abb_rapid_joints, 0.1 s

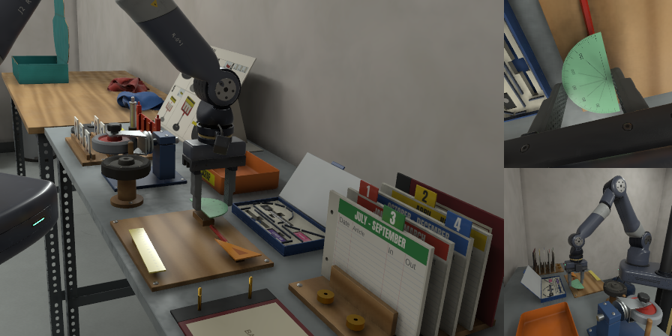R joints -45 49 88 0 43 90, 384 329 39, 0 0 -100, -71 -71 0, 55. Torso joints 520. Base. Camera 720 -579 426, -26 91 -31, 95 29 5
MoveAbsJ [-45.4,48.9,88.2,0.0,43.0,90.2], vmax, fine, tool0;
g_MoveTo 55.3;
Set_torso [520.0];
Set_base [0.0,0.0,0.0];

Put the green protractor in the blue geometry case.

MoveAbsJ [-45.7,51.7,80.2,-3.4,47.2,92.4], vmax, fine, tool0;
g_MoveTo 52.4;
Set_base [-0.1,-0.1,0.0];
